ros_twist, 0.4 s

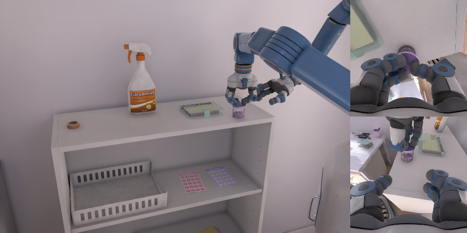R 412 -219 1110, 56 70 -43, 78 -62 0, 60, tips 0 -42 116, 15 40 117, -15 40 117. L 486 -112 1110, 0 -1 -100, -88 -47 1, 5, tips 0 14 104, 16 -14 106, -15 -14 106. Camera 223 965 1482, 41 -83 -37, -90 -44 0

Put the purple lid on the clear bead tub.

right_twist: {linear: {x: -0.003, y: 0.001, z: 0.006}, angular: {x: 0.08, y: -0.06, z: 0.00}}
right_gripper: {position: 0.060}
right_thumb: {thumb_x: 0.000, thumb_y: 0.000, thumb_z: 0.000}
right_index: {index_x: 0.000, index_y: 0.000, index_z: 0.000}
right_middle: {middle_x: 0.000, middle_y: 0.000, middle_z: 0.000}
left_twist: {linear: {x: 0.002, y: -0.002, z: 0.055}, angular: {x: 0.00, y: 0.00, z: 0.00}}
left_gripper: {position: 0.017}
left_thumb: {thumb_x: 0.000, thumb_y: 0.020, thumb_z: 0.007}
left_index: {index_x: -0.001, index_y: -0.019, index_z: 0.007}
left_middle: {middle_x: -0.001, middle_y: -0.020, middle_z: 0.005}
